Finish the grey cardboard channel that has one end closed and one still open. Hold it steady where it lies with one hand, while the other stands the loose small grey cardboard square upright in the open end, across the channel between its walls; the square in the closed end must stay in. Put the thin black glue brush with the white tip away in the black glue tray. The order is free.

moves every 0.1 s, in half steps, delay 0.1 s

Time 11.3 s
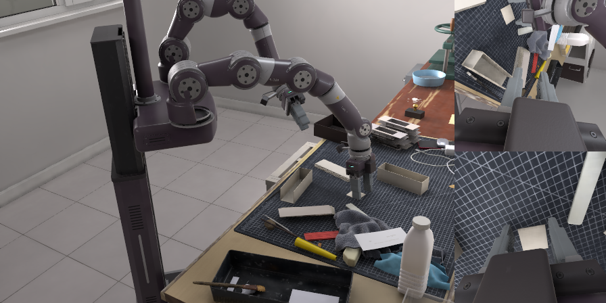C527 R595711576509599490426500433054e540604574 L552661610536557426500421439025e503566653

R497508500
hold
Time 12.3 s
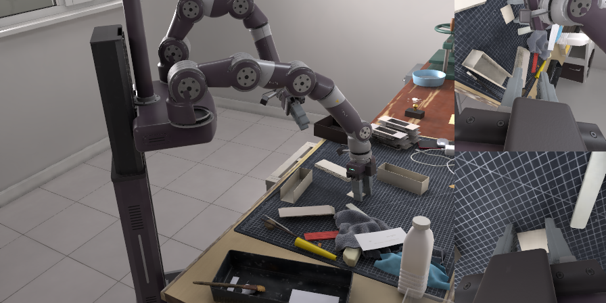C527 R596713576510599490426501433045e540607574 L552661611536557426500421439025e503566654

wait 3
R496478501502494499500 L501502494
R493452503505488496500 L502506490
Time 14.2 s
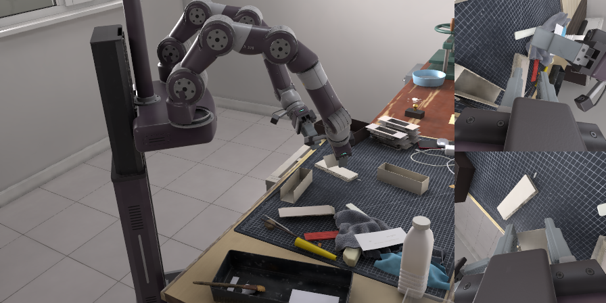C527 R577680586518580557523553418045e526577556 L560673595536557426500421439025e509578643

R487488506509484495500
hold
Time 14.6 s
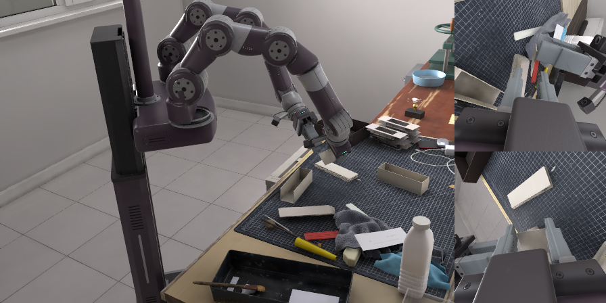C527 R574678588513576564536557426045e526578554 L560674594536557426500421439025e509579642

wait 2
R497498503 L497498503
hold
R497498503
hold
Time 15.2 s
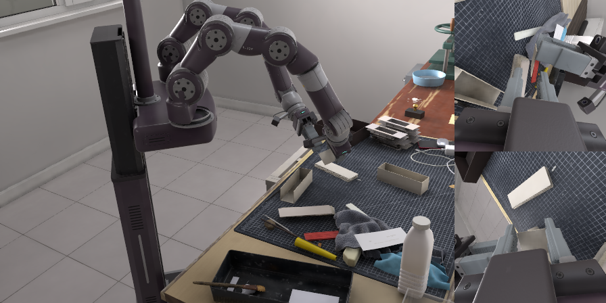C527 R574678588513576564536557426045e526578554 L560674594536557426500421439025e509579642

hold
R497498503500500500504 L502502490498502501495
L507508477
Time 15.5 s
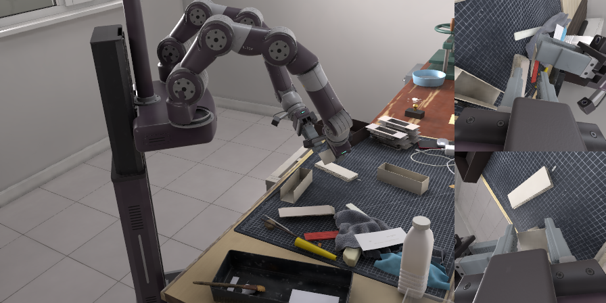C527 R574678588513576564536557426045e526578554 L560674593536557426500421439025e509579642

L507514474498500501495
L507514477499498498495
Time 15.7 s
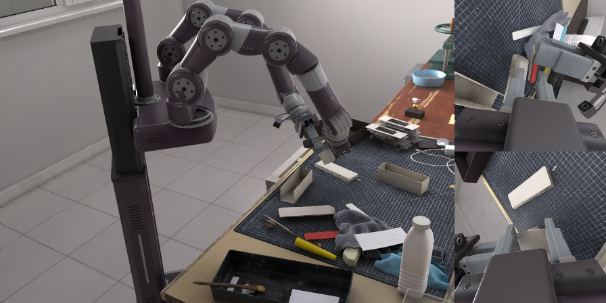C527 R574678588513576564536557426044e526578555 L561675590535557425500420440017e510581641

L506512482499500498495
L504510486500500500495
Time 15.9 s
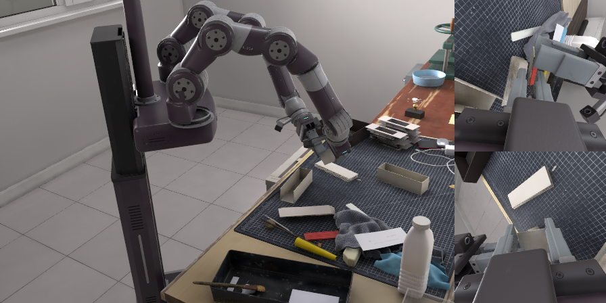C527 R574678588513576564536557426044e526578555 L562677588536556425500420440012e510583639

L502504493500500500497
L499500498500500500497
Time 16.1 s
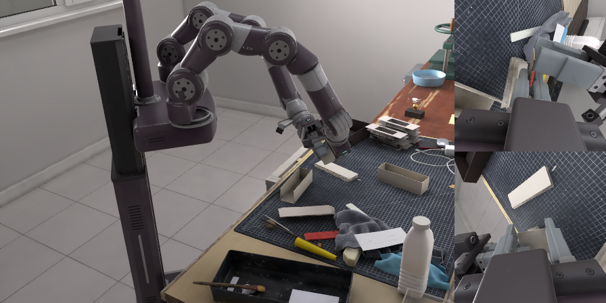C527 R574678588513576564536557426044e526578555 L563678586535556425500420440007e511585638

hold
R498498501500500500512 L497498500500500500497
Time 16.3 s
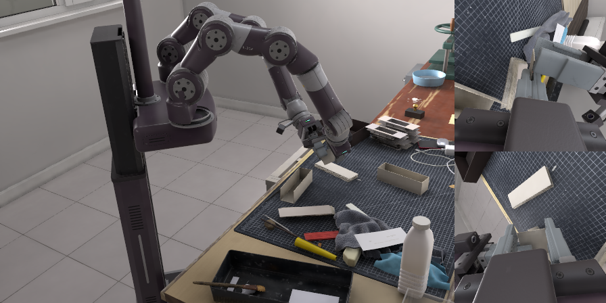C527 R574678588513576564536557426044e526578555 L563679586535556425500420440004e511585637

hold
hold
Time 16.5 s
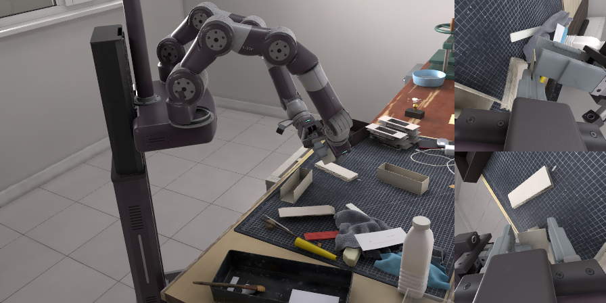C527 R574678588513576564536557426057e526578554 L563679586535556425500420440001e511585637

L497498503
R497496500 L498498504502502496500
R495490494 L500498503509512482500
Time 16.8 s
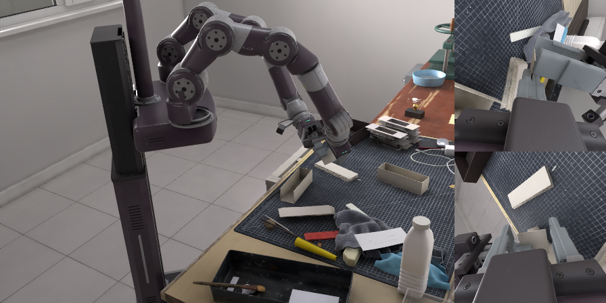C527 R574678588513576564536557426056e526578555 L563679586535556425500420440001e511585637

R493482488 L501500504516526466500
R489478483501506504500 L502500506522538451500e501508504
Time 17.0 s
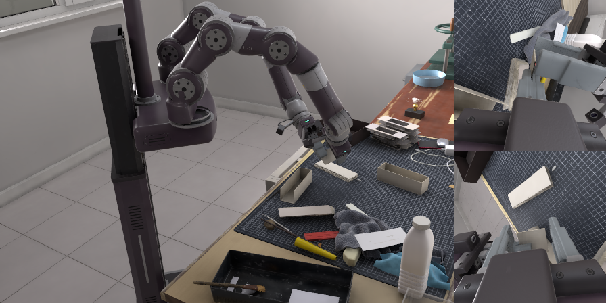C527 R574677587513576564536557426056e526577554 L563679586535557426493422438001e510585637

R486478480502514512500 L503500507529546441500
R481486482502520519500 L505500506532548435500
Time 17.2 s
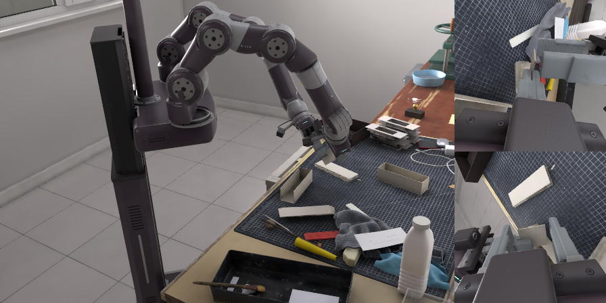C527 R573675585513575564534558425056e525575553 L564679587535556425471431434001e510586638

R476492486503526523500 L505502506532550435500
R476496489503526523500 L503502507532550435500
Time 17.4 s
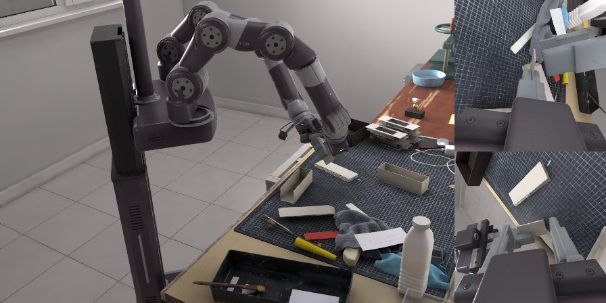C527 R571673583513576564524560424056e524573552 L564679587536556425443449435001e510587638

R480496491502522519500 L503500507531550434500
R485496494503516513500 L505500506532550435500
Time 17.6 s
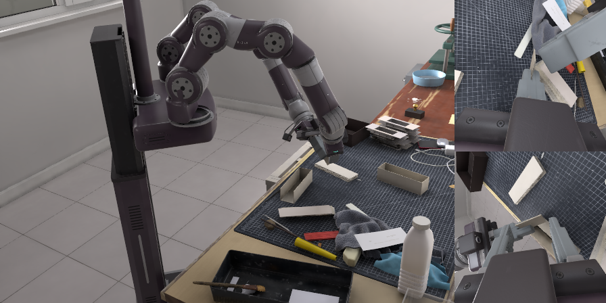C527 R568673582513576564510563423056e523571551 L565680588535556425422474443001e509589639

R487498497503512510500 L505500506531546439500
L502500506524538450500
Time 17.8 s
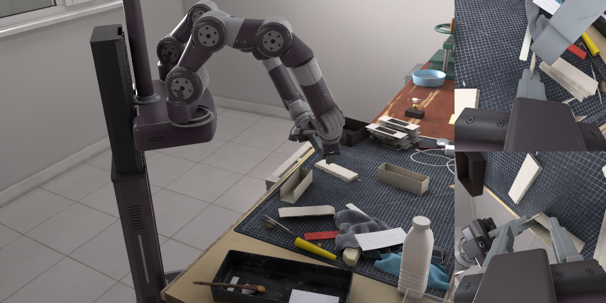C527 R567673581513576564502564423056e523570550 L566680588535556425409502458001e508590640

L501500504517526463500e490512503
L500498503508514481500
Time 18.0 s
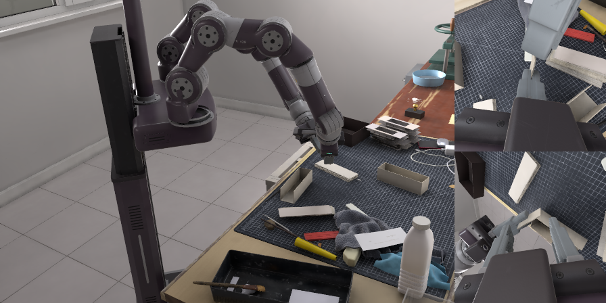C527 R566673581513576564498565424056e522570550 L566680589535556425406523474001e507592641

L498496501503504495500
hold
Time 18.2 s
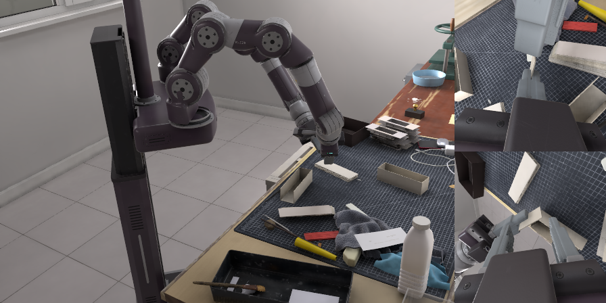C527 R566673581513576564498565424056e522571550 L567680589535556425407532480001e506593641

hold
R498498501503518516460
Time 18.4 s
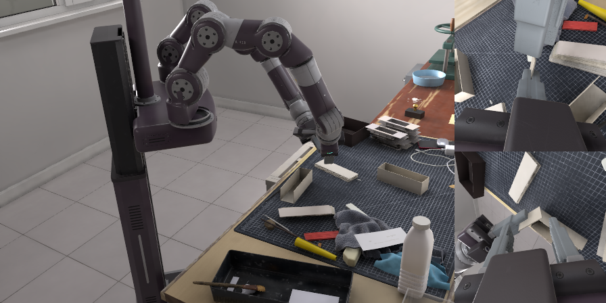C527 R566673581513576564498565424056e522570550 L567680589535556425407532480001e506592641

R500500503505540532460
R498500504506554546460
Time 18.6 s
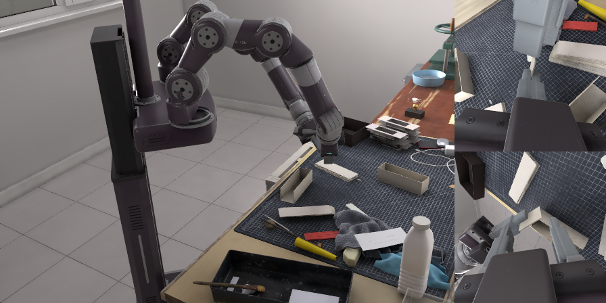C527 R566673581513576564491565425055e522570550 L567680589536556425407532480001e506592641

R498500504508564555486
R498500504511570558500
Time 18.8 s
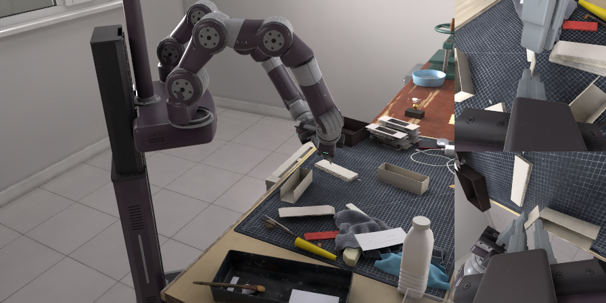C527 R566673581513576564465564431015e523570550 L567680589536556425407532480001e506592641

R498500504510570556500
R498502504507560551500
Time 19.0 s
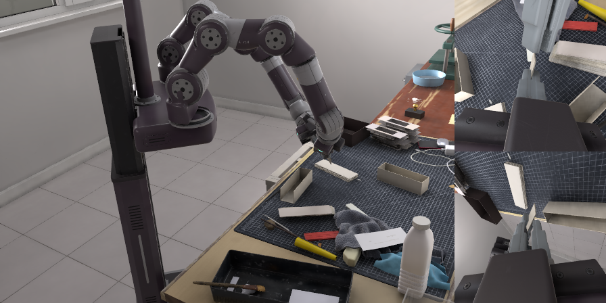C527 R566673581513576564435555448010e524569550 L567680589536556425407532480001e506592641

R499506508507548541500
R500514516505528522500
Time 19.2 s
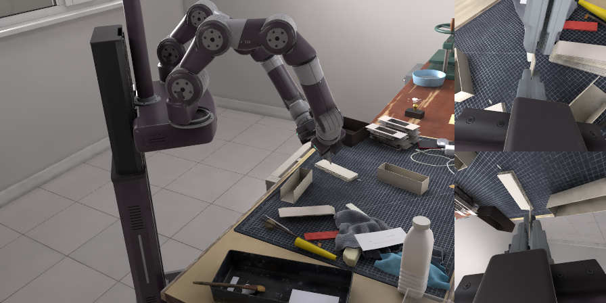C527 R567674582513576563415542467010e525569550 L567680589536556425407532480001e506592641

R501520520501510507500
R500514513
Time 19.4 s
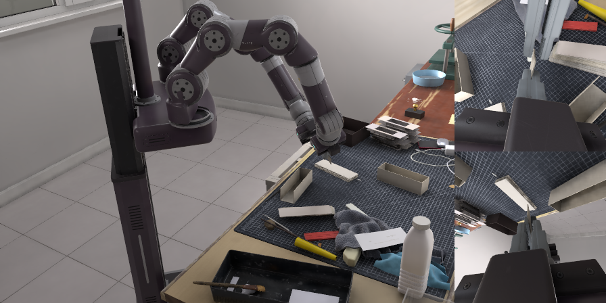C527 R567675583513576563408534479010e527570551 L567680589536556425407532480001e506592641

R499502506
hold
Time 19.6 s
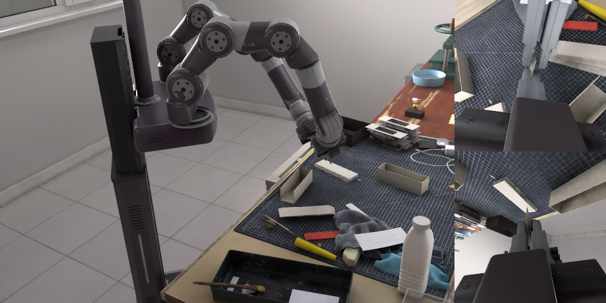C527 R567677584513577563408533480010e527572552 L567680589535556425407532480001e506592641

hold
R496498501500500500497
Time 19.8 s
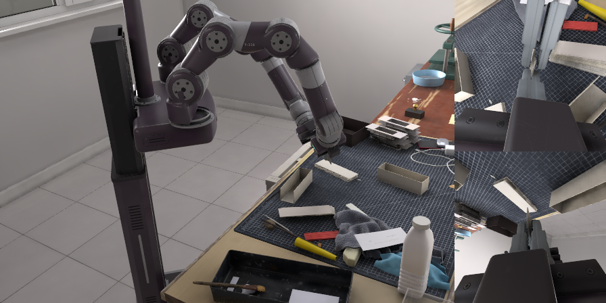C527 R567677585513577563408533479010e527572552 L567680589535556425407532480001e506592641

hold
R498498501502500499497
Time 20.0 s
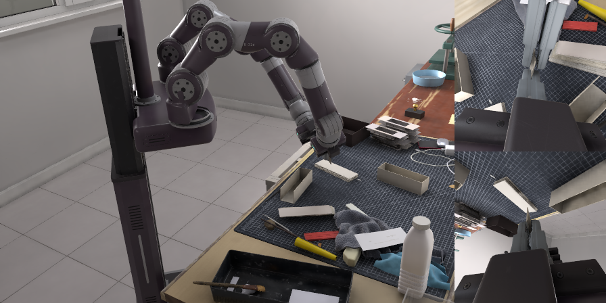C527 R567677585513577563408533480004e527572552 L567680589536556425407532480001e506592641

hold
R497498500500500500500 L498498501499500498515
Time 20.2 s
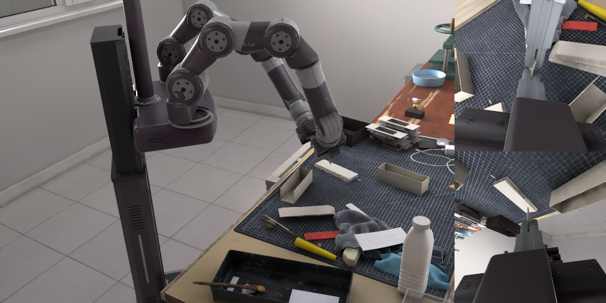C527 R567677585514576563408533480001e527572552 L567680589535557426407532480001e506592641

hold
hold
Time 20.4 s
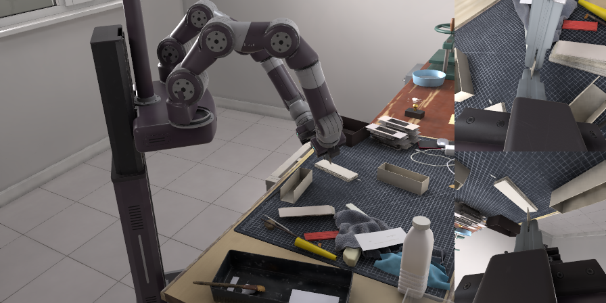C527 R567677585514576563408533480001e527572552 L567680589536556425408533480011e506592641

hold
L495494504500500500514e496500501
